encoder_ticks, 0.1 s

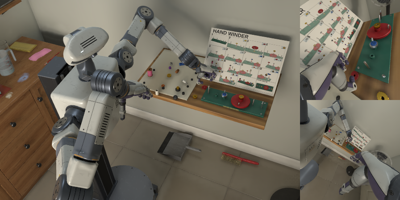R joints -67 130 126 118 -49 89 -172, 299 -118 458, -1 0 -100, 18 98 0, 96, tips 15 -12 123, 21 106 124, 4 106 125, -13 107 122, -28 104 102. L joints 37 100 -66 117 40 -46 88, 421 527 42, 5 -6 -100, -77 -63 -1, 25, tips 16 -19 107, 16 -75 108, 6 -43 74, -10 -40 66, -21 -39 59. Torso joints 694. Base. Camera 680 -744 1186, -32 64 -70, 93 36 -9
1289,3525,3485,3392,1495,3057,89,96,15,-12,123,21,106,124,4,106,125,-13,107,122,-28,104,102,2466,3184,1300,3378,2508,1528,3053,25,16,-19,107,16,-75,108,6,-43,74,-10,-40,66,-21,-39,59,694,0,0,2048

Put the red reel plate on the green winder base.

1289,3525,3485,3392,1495,3057,89,96,15,-12,123,21,106,124,4,106,125,-13,107,122,-28,104,102,2445,3189,1268,3359,2477,1610,3042,26,16,-18,107,16,-75,108,6,-43,74,-10,-40,66,-22,-39,60,694,0,0,2048
